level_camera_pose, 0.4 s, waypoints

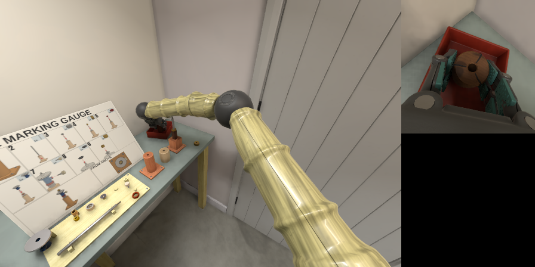R -265 488 818, 7 76 65, 99 0 -11, 51. Base. Camera 536, 0 56 83, 100 0 0
R434622454507576565599500489051 B500500500

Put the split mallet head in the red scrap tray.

R434624454507576565599500489041
